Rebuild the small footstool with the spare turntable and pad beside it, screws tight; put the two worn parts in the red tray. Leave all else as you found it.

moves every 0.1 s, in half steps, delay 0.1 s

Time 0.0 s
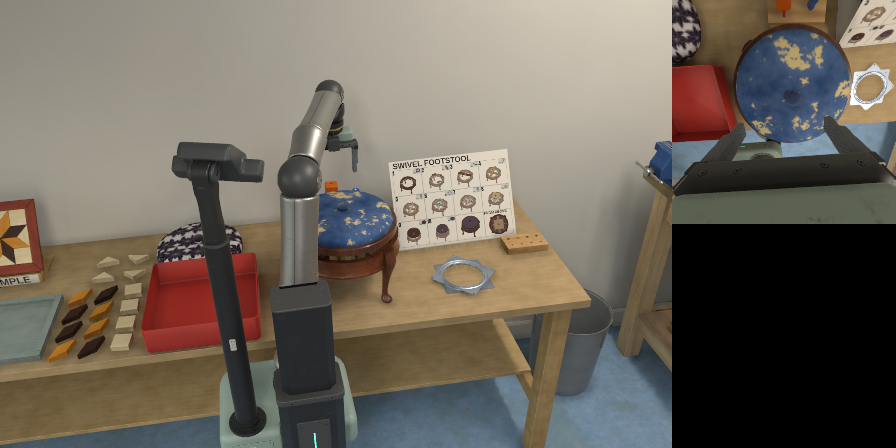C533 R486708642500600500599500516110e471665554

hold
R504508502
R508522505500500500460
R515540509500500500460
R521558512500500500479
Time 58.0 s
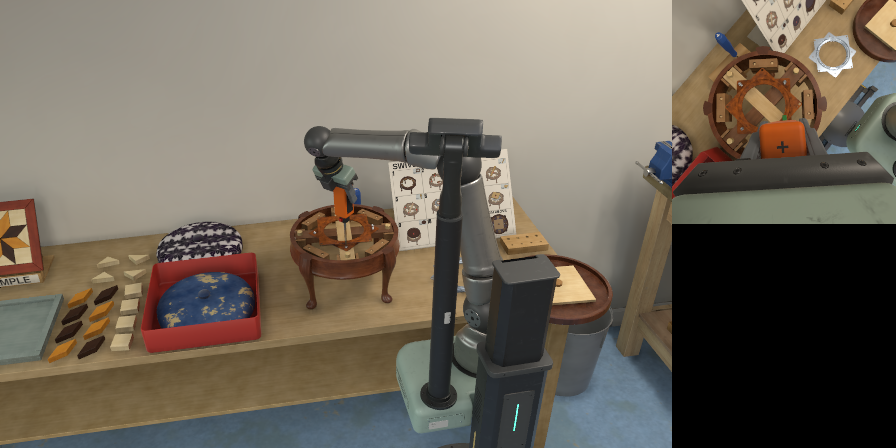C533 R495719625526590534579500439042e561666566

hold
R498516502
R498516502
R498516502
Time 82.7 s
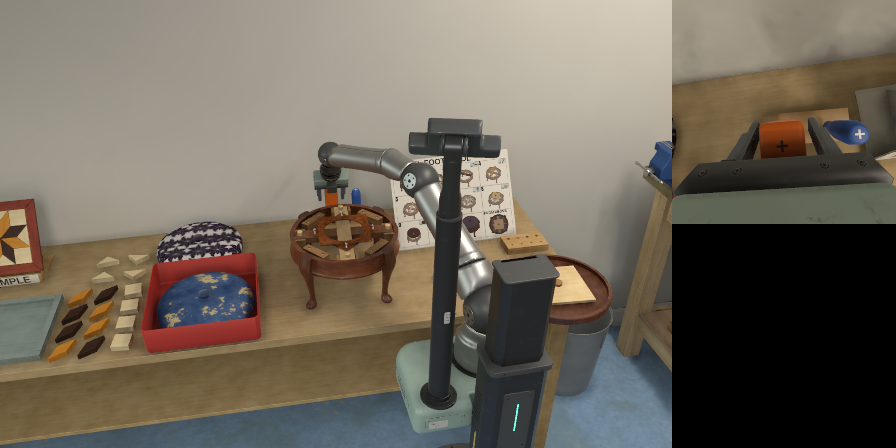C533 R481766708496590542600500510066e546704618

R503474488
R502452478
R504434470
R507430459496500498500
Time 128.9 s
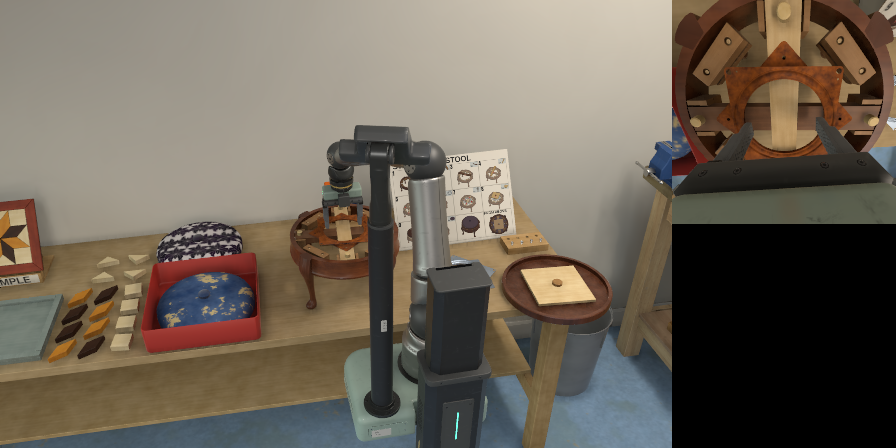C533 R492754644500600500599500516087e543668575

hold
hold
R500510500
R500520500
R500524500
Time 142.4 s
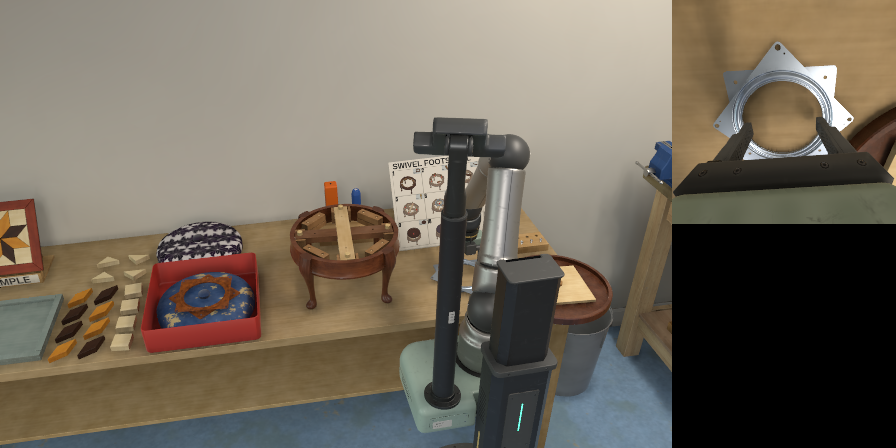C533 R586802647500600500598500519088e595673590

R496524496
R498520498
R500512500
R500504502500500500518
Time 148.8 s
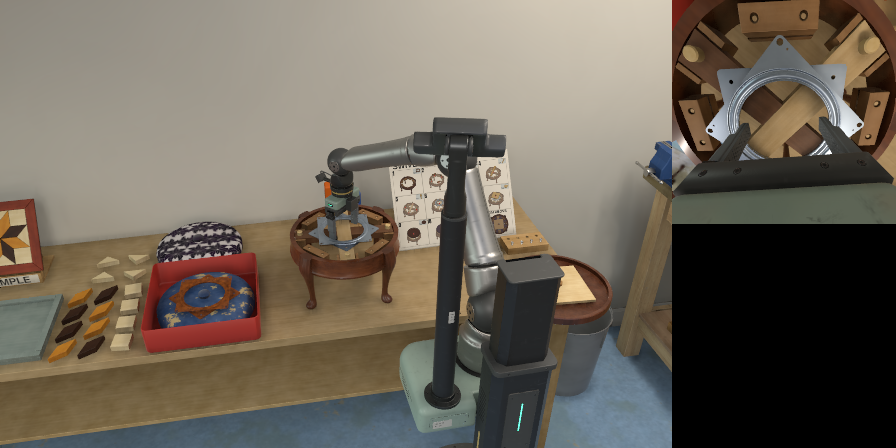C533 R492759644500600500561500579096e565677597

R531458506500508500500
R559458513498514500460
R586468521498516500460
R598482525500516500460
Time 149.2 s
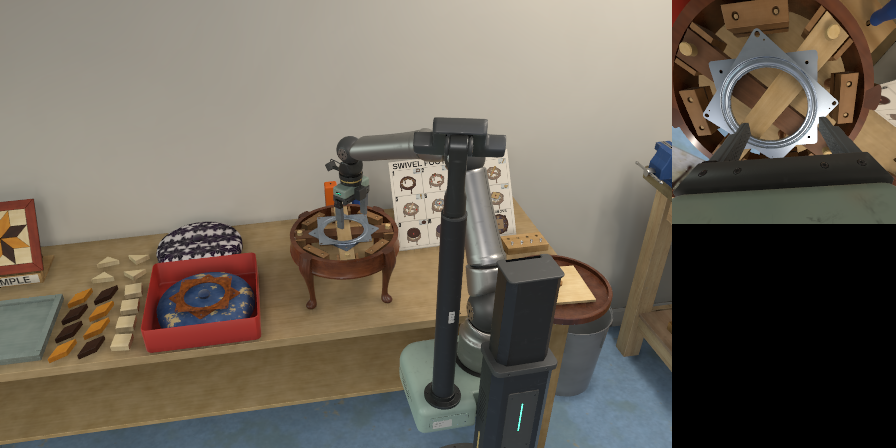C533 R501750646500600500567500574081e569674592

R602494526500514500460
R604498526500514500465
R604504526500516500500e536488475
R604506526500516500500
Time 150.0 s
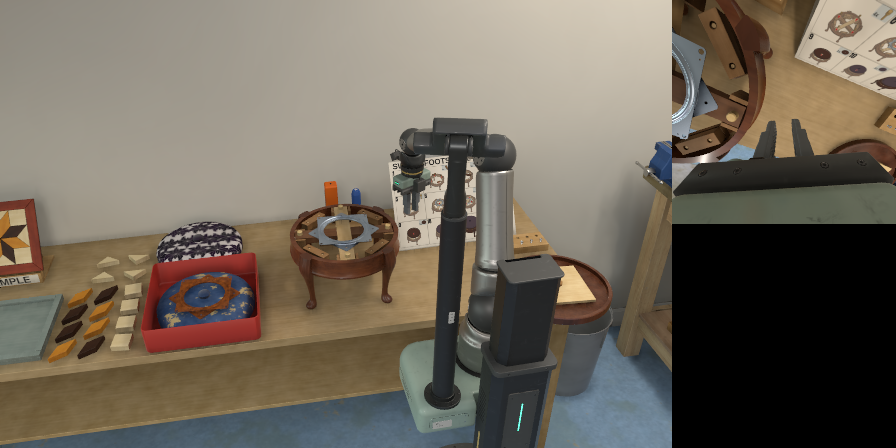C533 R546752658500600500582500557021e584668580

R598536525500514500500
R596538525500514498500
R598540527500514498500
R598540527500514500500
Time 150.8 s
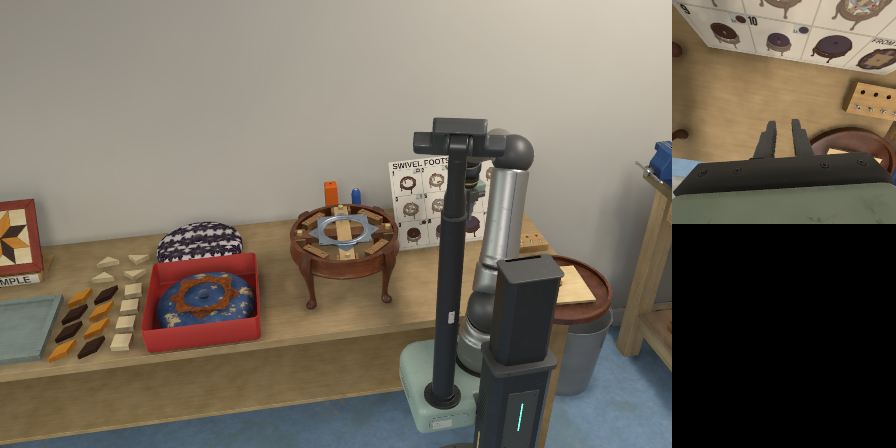C533 R590769669499600499592501538021e597672587

R594540525502514500500
R596542525500514500500
R596546525500516500500
R590550523500516500500
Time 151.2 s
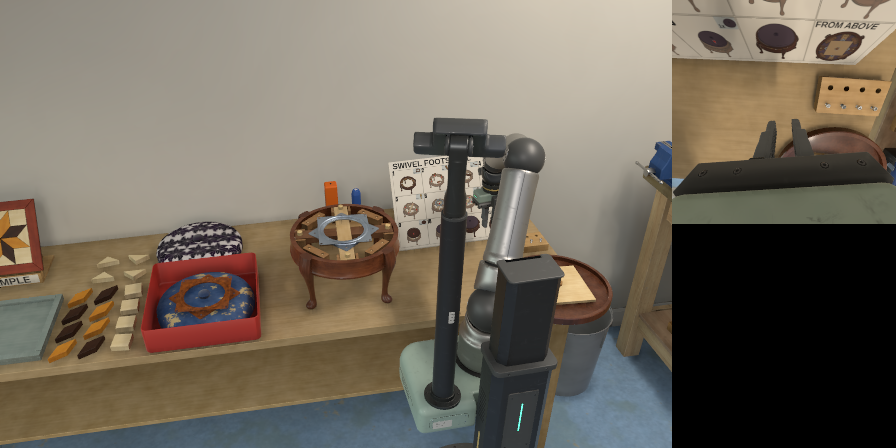C533 R611778674499600500596501528021e606677594

R586556521500516498500
R576560520502514498500
R551556514502510500500
R527546506500506500500
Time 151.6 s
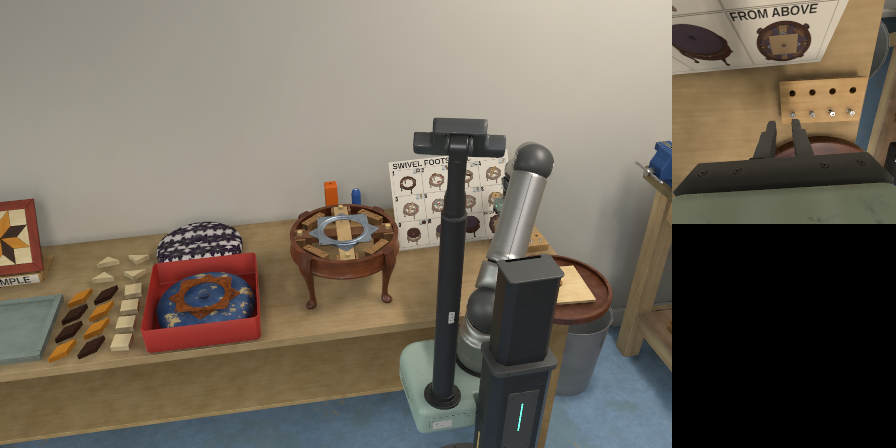C533 R628791679500600500599500517021e615685601

R508526501
R502508500
R500500500
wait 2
R500506500
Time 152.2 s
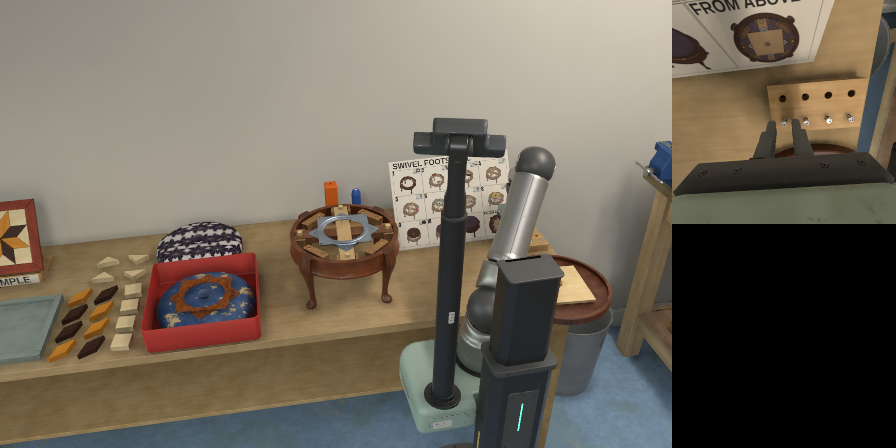C533 R631796679500600500599500515021e617689604

R500514500
R498518500
R498514500
R500508500
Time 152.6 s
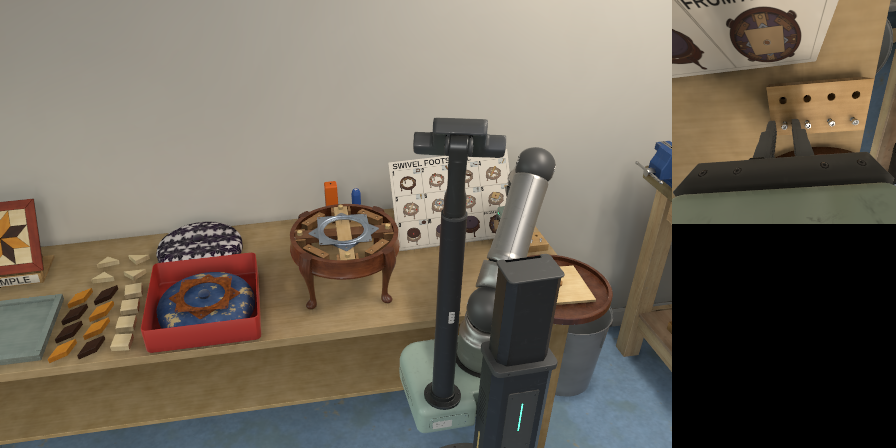C533 R630799679500600499599500515021e617690605

hold
hold
R500500500500502500479
hold
hold
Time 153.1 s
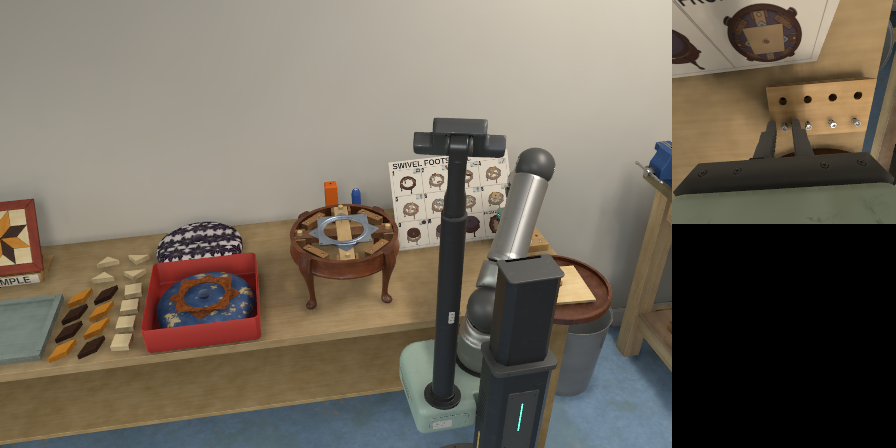C533 R630799679500600500599500515010e617690606

hold
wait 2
R500486500
R498470500
R494450498
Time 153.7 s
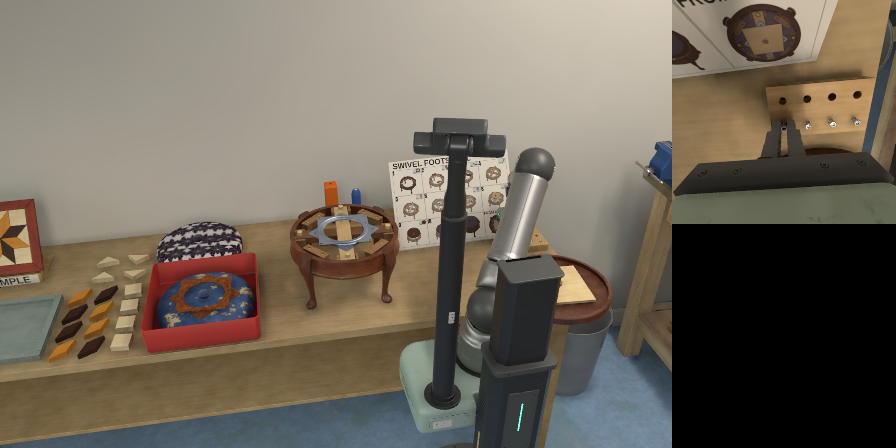C533 R630798679500600500599500515008e617690605

R484438495
R457432489
R429436483500498500500
R410442481e459462465
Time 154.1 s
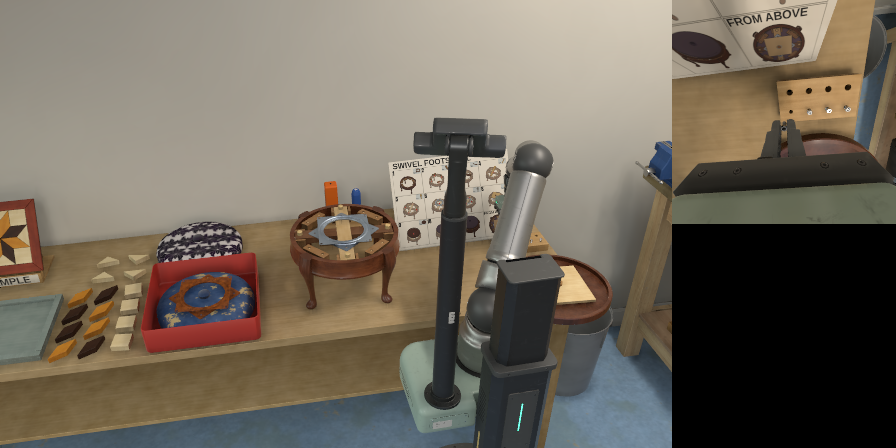C533 R626786678500600500599500515008e613683600

R402450479e459466467
R400458478
R398460476
R400460478
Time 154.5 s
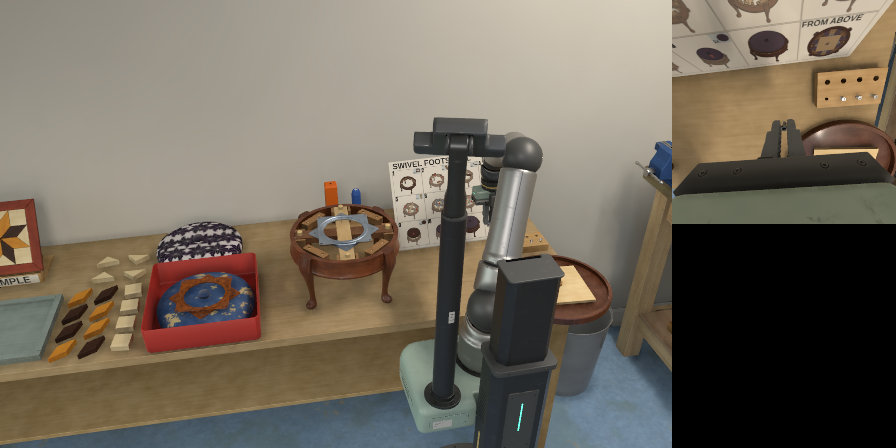C533 R605774674500600500599500515008e603675592

R398462478
R396462476
R398462476
R398462478
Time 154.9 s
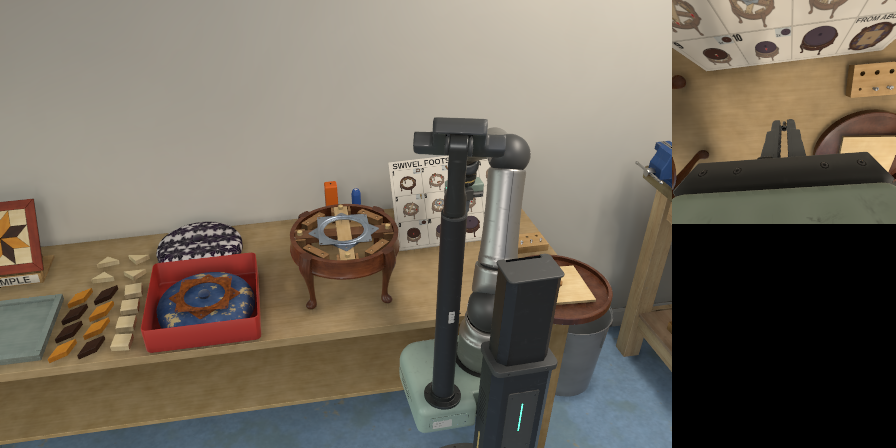C533 R582766668500600500599500515008e594671586

R398464478
R396462478
R396464478
R398466478
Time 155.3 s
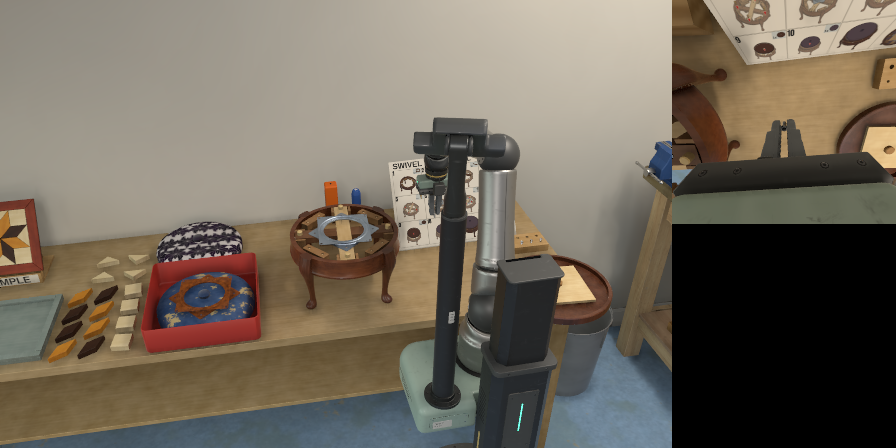C533 R560757663500600500599500515008e586669582

R398464478500498500500
R396466476e479504508
R396472476
R396478476
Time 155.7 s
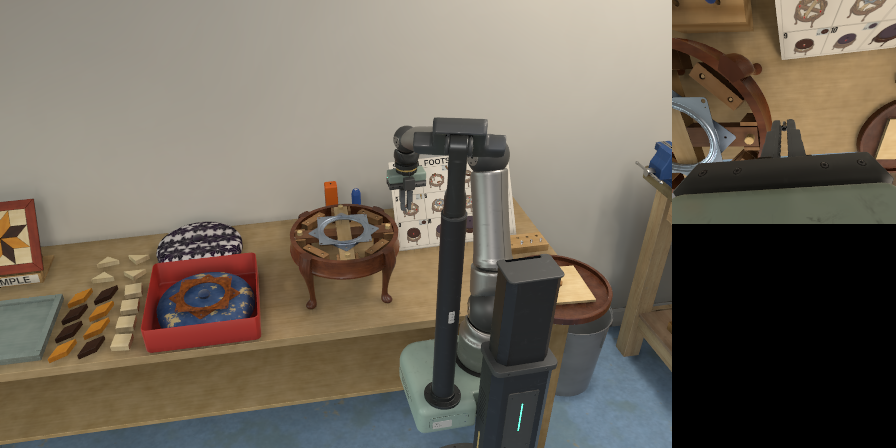C533 R537750658500600500599500516008e581669582

R392482476
R392488476
R392492474
R392494474
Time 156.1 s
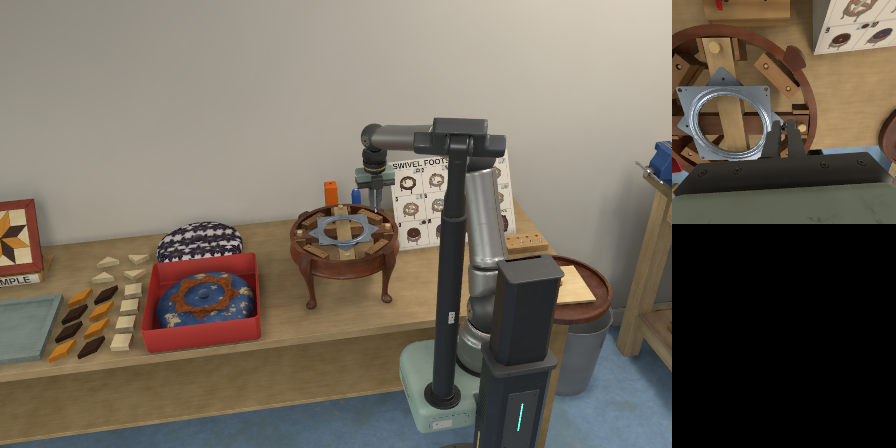C533 R513745653500600500599500516008e573671587

R392498474
R392502476
R392506476
R398518478e438540531
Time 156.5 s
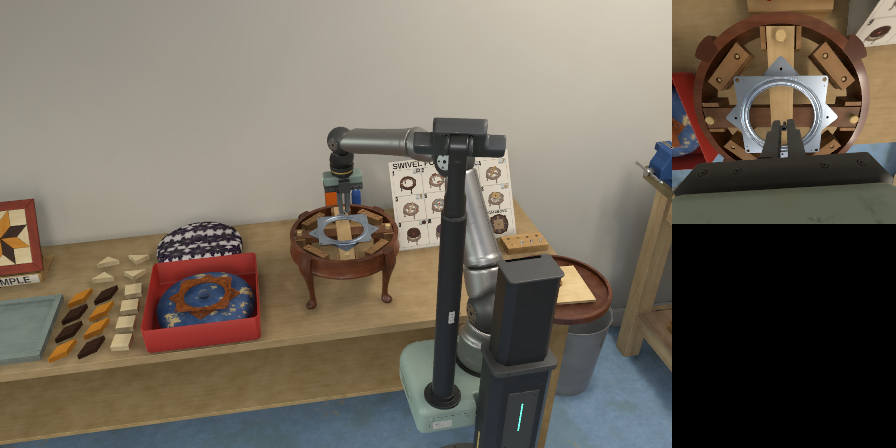C533 R489745647500600500599500516008e561677594

R410532479
R441540487
R471538494
R494524498
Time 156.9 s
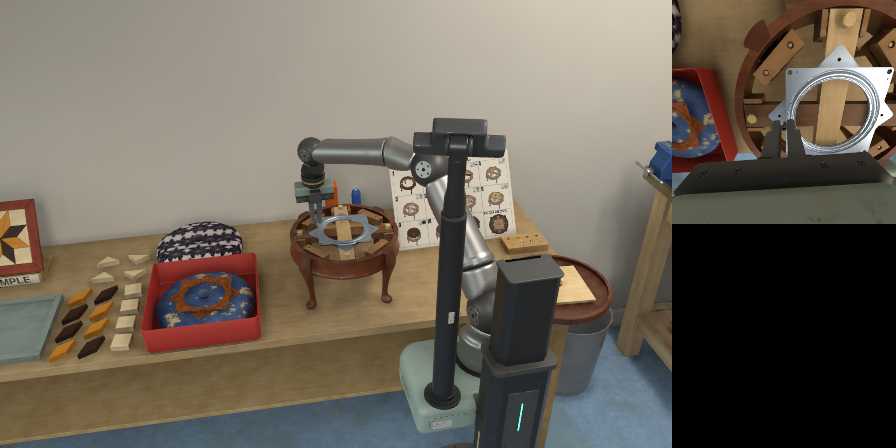C533 R471751643500600500599500516008e549685599

hold
R500500500
hold
R500500500
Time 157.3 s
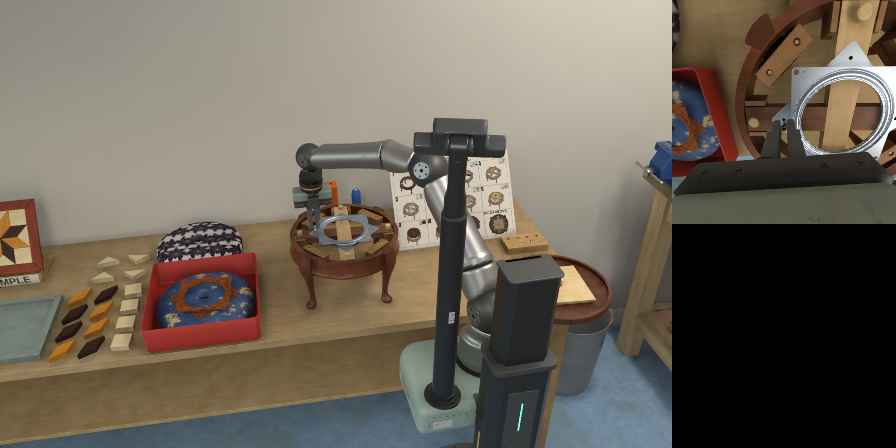C533 R470754643500600500599500516008e548685599

hold
R500502500
R498508500
R498514500
R500514500
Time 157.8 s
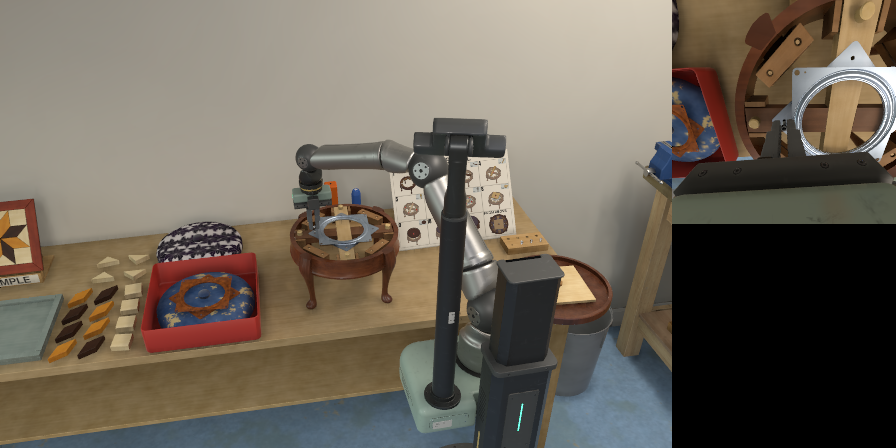C533 R469755643500600500599500516008e548686600

R502510500
hold
hold
hold
R498500500500498500513
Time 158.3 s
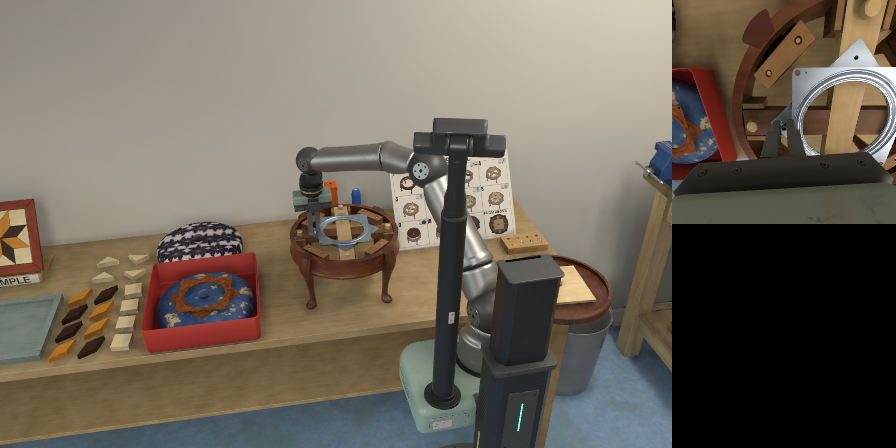C533 R470757643500600500599500516008e548686600

hold
R500500498500500500500
hold
R502488500
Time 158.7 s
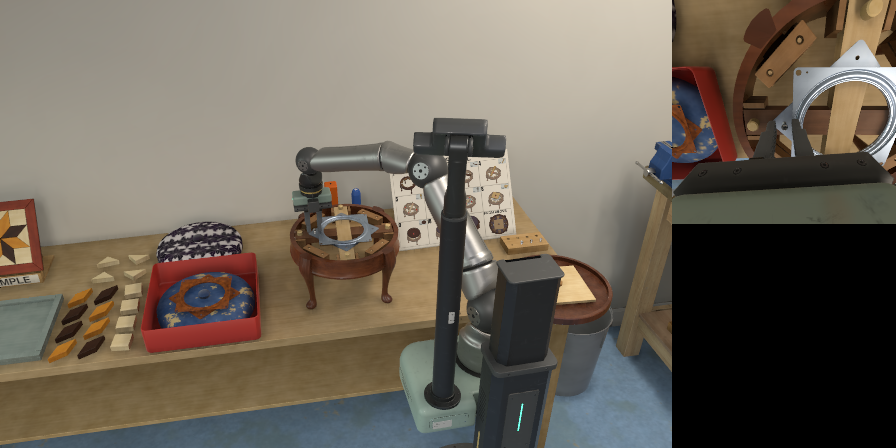C533 R469757643500600500599500517021e548686600

R504470502
R523458506
R555458514
R584468520
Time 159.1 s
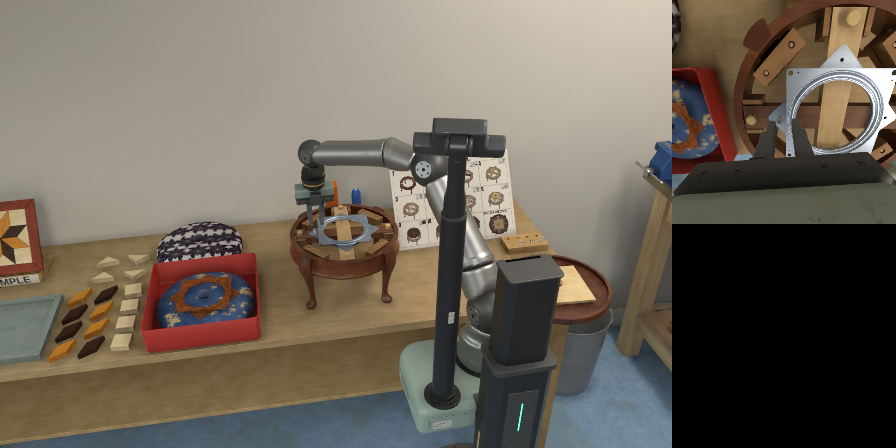C533 R473750644500600500599500517021e550684598

R600480522
R606492524
R608500524
R608502524e558474475
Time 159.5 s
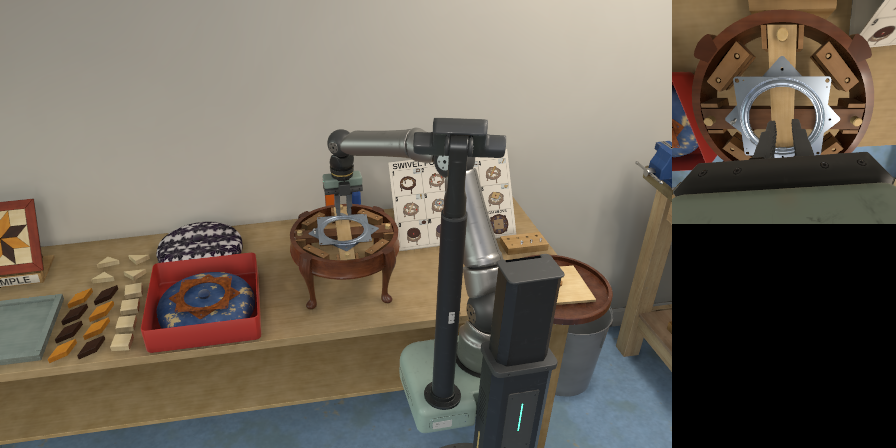C533 R495747649499600500599501517021e563676593

R606504524
R608506526500502500500
R606510524
R606514524
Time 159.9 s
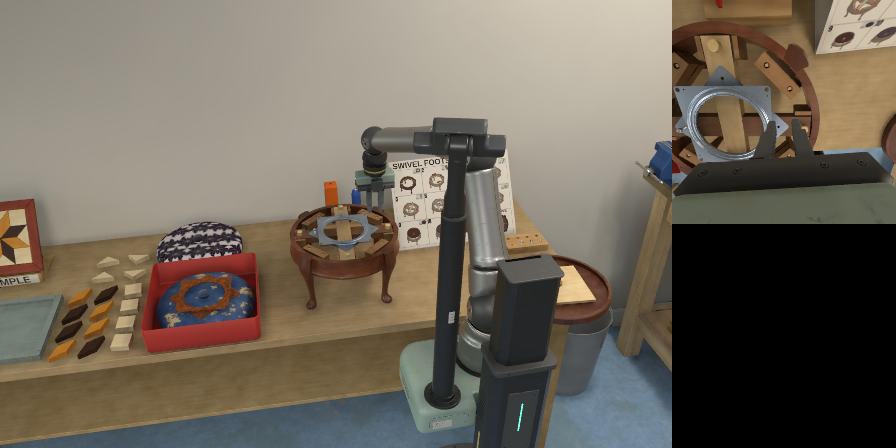C533 R519748654499600500599501516021e575671587

R606518524
R606522524
R604528524
R602532522
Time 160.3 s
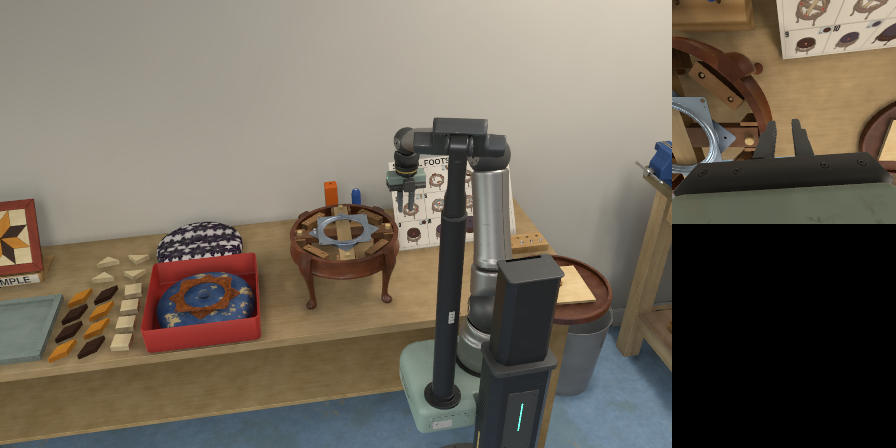C533 R542752659499600500599501516021e582668582

R602534522
R602534522
R602536522
R602536522e535510515
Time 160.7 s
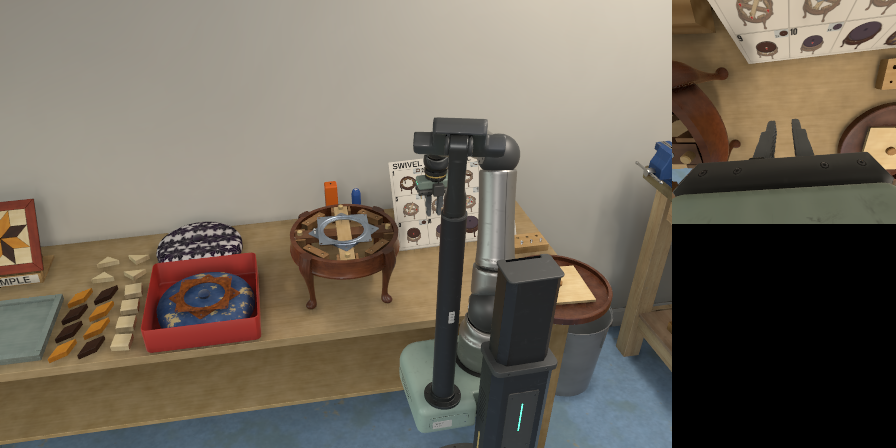C533 R565760664499600500599501516021e587669583

R602536522e540512519
R602536522500502500500
R602536522
R602536524
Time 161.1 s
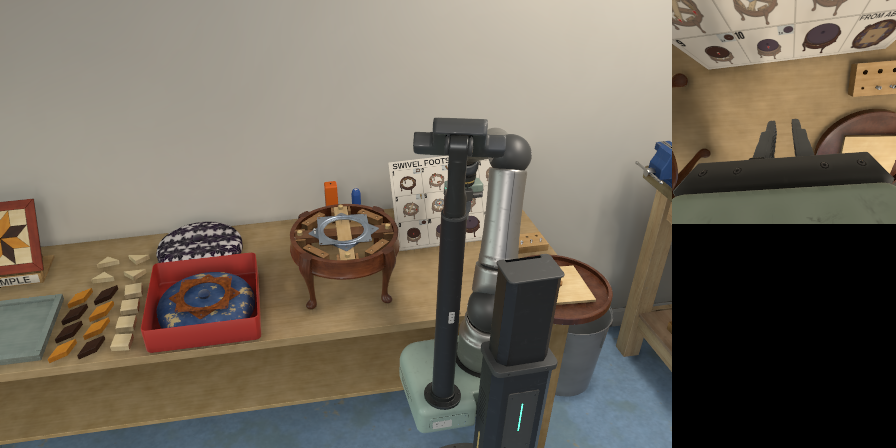C533 R587768669499600500599501515021e595671587

R602536522
R600538520
R600538522
R600540522
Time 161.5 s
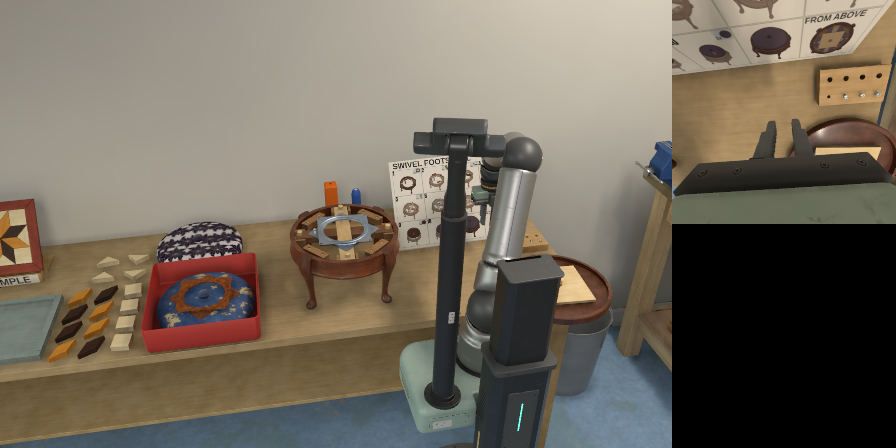C533 R609776674499600500599501515021e604676593

R600542522
R596548521
R588556519e552544530
R567558515
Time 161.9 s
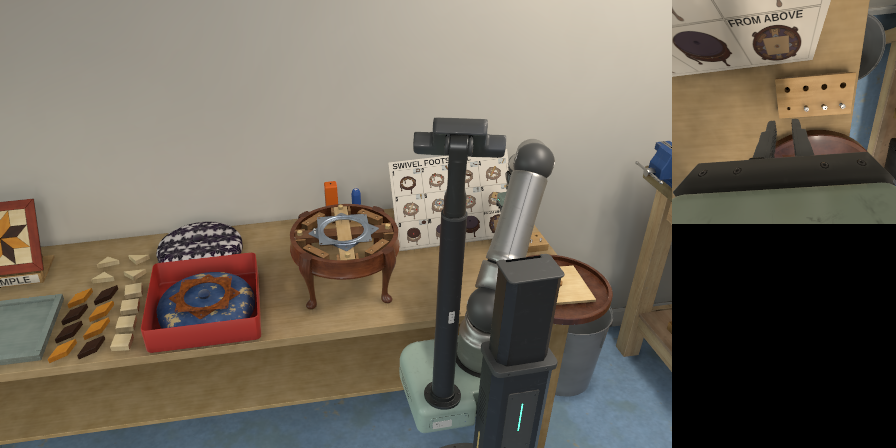C533 R631786678499600499599501515021e614684600

R539552509
R514534505
R504514500
hold
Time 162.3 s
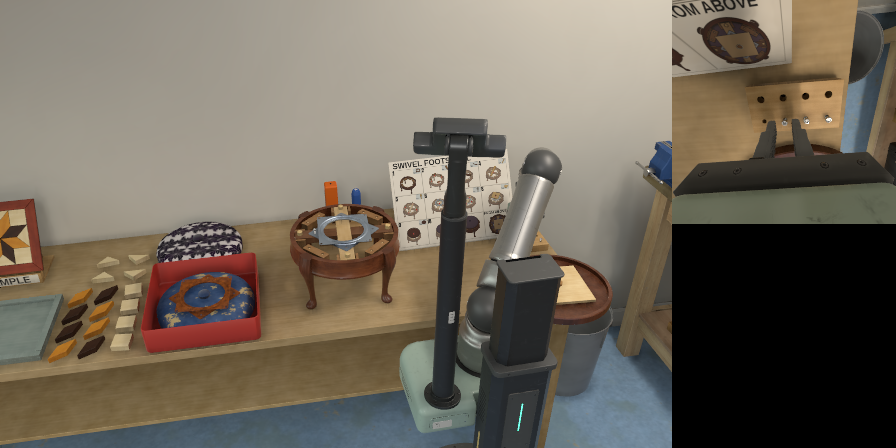C533 R639795680499600500599501515021e621691604

R500500500
hold
R500504500
R500510500
R500516500
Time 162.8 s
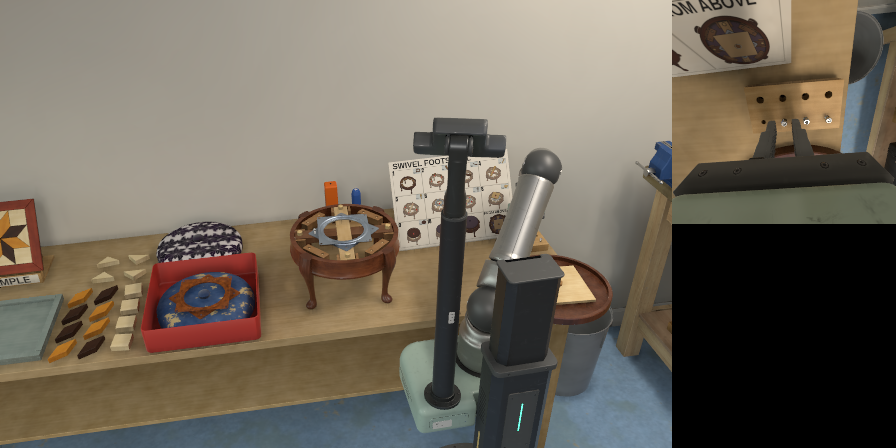C533 R639796680499600500599501515021e621691605

R500518500
R500512500
hold
hold
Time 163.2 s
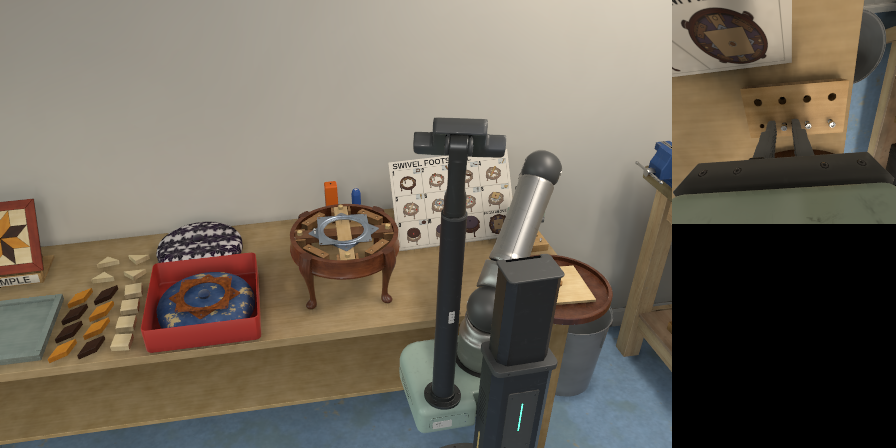C533 R639799680499600500599501515021e622692606

R500500500500502500479
hold
hold
hold
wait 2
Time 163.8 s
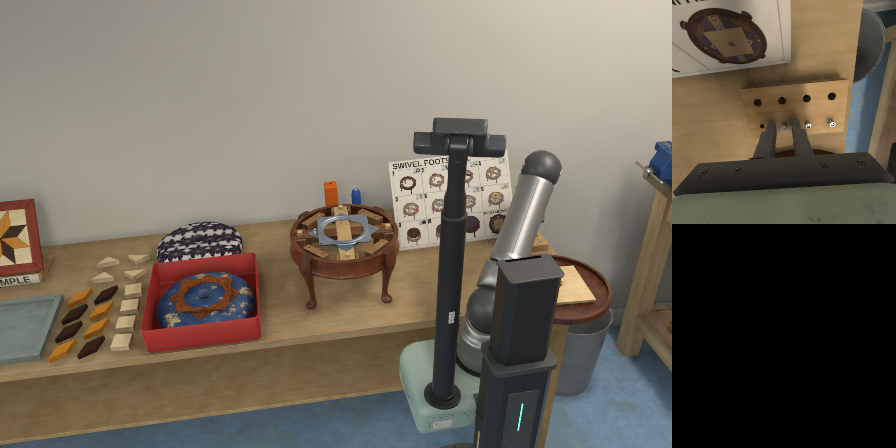C533 R639799680499600500599501514021e622692606

hold
hold
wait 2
R500488500
R498472500
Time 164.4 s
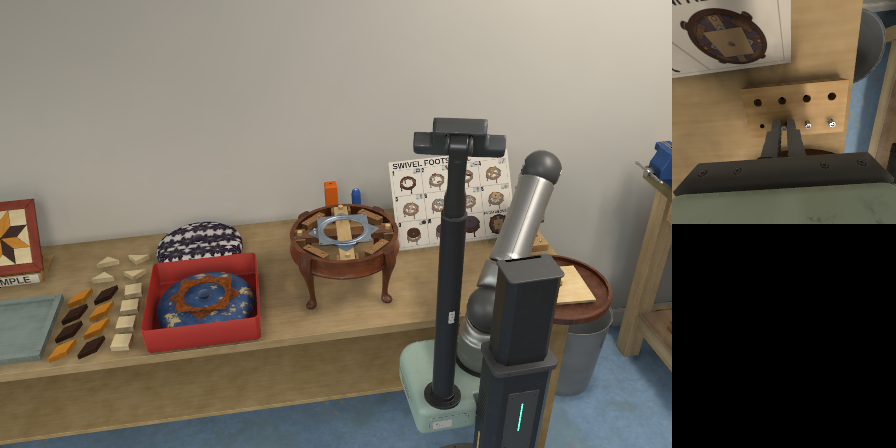C533 R639799680499600500599501514008e622692606

R496454498
R488442495
R465436485
R438438475
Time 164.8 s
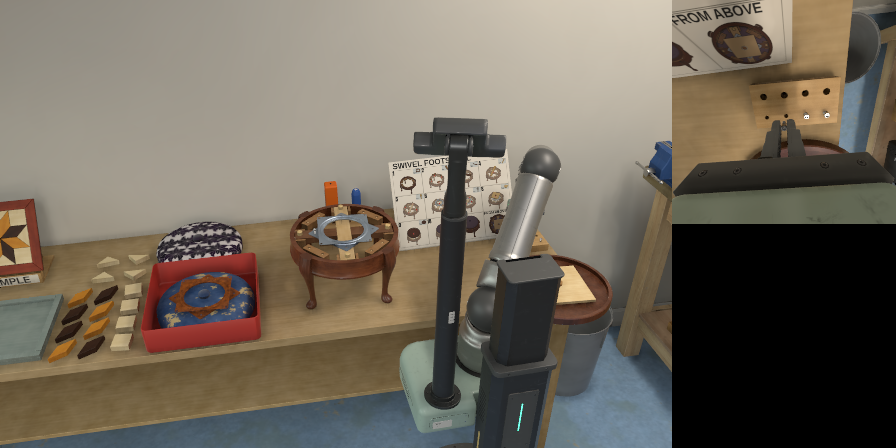C533 R637790680500600500599500514008e619688602

R419446468500498500500
R411454465
R409460461
R409462461
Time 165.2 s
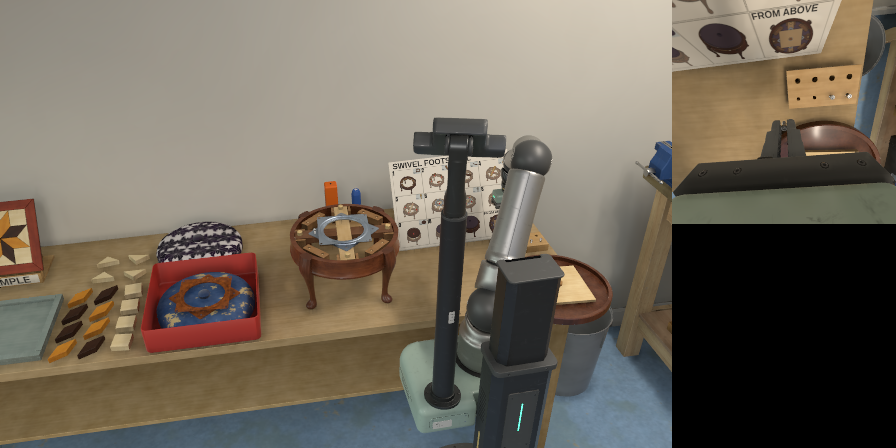C533 R621778673500600500599500515008e609678593

R407464463
R405466463
R405468461
R407466461
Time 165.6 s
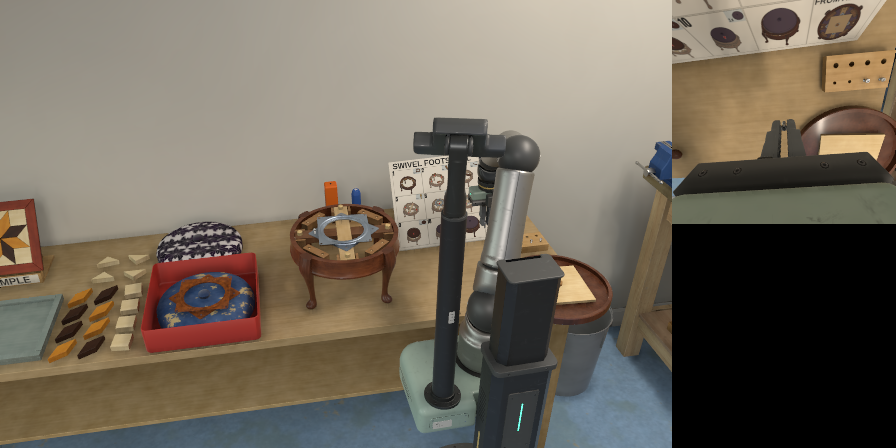C533 R601770665500600500599500515008e599671584

R407466461
R407468463
R407468463
R407468461498498500500
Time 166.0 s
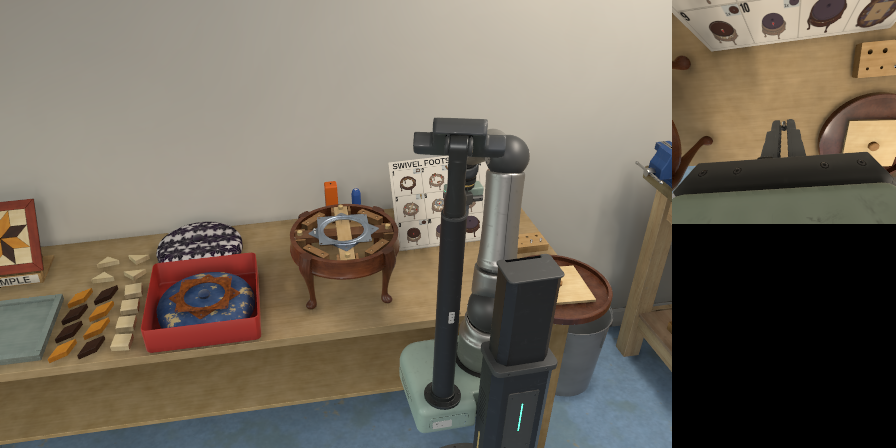C533 R580763656500600500599500515008e590666575

R405466461
R405468463
R405468461500500500500
R405468461
